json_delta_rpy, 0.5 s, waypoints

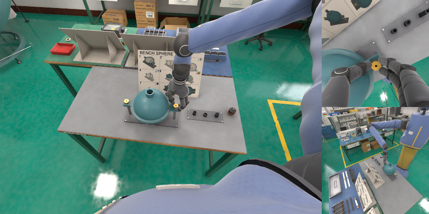R 603 -221 161, -1 2 -100, -82 -58 0, 17, tips 0 -21 176, 15 17 178, -15 21 177. Head -13 55. Camera 127 -23 872, 55 -13 -82, -23 -97 0

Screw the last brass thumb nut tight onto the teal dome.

{"arm": {"position": {"x": 0.1, "y": -1.7, "z": -0.5}, "rotation": {"roll": 0.1, "pitch": 0.1, "yaw": -20.5}, "grip": 0.12, "thumb": {"thumb_x": 0.0, "thumb_y": -0.9, "thumb_z": -0.1}, "index": {"index_x": 0.0, "index_y": 0.8, "index_z": 0.0}, "middle": {"middle_x": 0.0, "middle_y": 1.1, "middle_z": 0.0}}}
